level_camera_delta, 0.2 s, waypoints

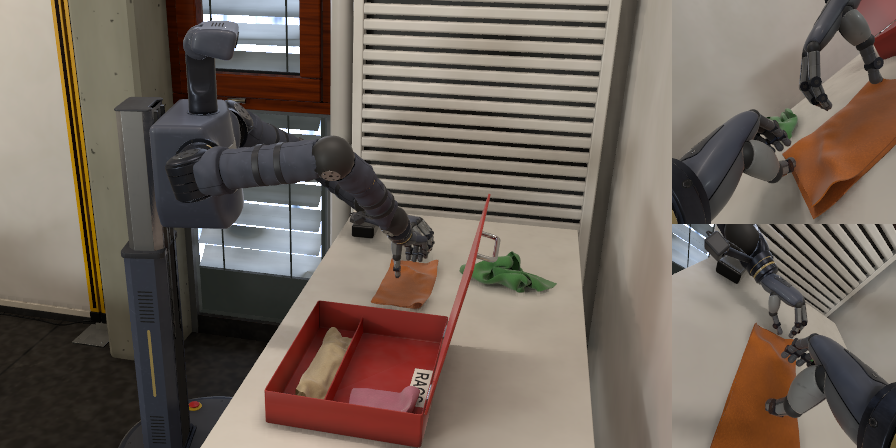R 185 885 1892, 4 99 15, 47 -15 87, 69, tips 15 5 124, 21 89 126, 4 89 126, -13 90 122, -27 91 108. L 240 906 2020, 45 81 -37, -67 59 46, 18, tips 15 -30 124, 21 -63 125, 4 -63 125, -12 -64 121, -28 -66 109. Base. Camera 1747, 0 38 93, 100 0 0

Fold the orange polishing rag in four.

R508514510495486500501t500500500i500500500m500500500r500500500l500500500 L500505500500500500499t500500500i500500500m500500500r500500500l500500500 B500500500
